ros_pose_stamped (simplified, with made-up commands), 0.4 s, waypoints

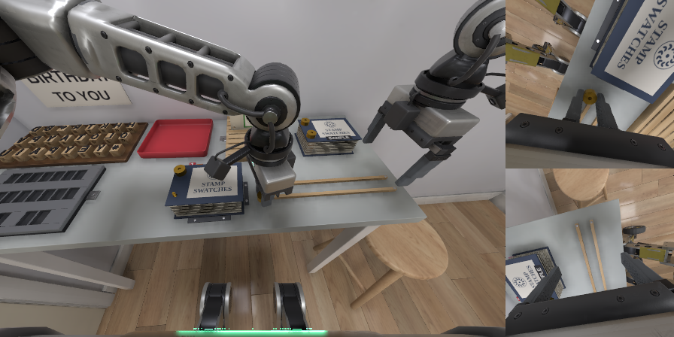R 363 -271 100, 0 0 -100, -100 -8 0, 110. L 312 -23 39, 0 0 -100, 95 31 0, 24. Base. Head 0 49. Camera 118 0 342, 66 0 -75, 0 -100 0
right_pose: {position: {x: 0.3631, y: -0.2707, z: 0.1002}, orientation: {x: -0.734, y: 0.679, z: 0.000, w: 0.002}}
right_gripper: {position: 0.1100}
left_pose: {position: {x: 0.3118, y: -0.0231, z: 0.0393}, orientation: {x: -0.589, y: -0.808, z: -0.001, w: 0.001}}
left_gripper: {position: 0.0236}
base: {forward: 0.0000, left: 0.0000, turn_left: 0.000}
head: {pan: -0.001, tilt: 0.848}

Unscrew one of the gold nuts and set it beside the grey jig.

right_pose: {position: {x: 0.3632, y: -0.2707, z: 0.0997}, orientation: {x: -0.734, y: 0.679, z: 0.000, w: 0.002}}
left_pose: {position: {x: 0.3108, y: -0.0231, z: 0.0139}, orientation: {x: -0.681, y: -0.732, z: -0.001, w: 0.001}}
left_gripper: {position: 0.0396}
base: {forward: 0.0000, left: -0.0001, turn_left: 0.000}
head: {pan: -0.004, tilt: 0.847}
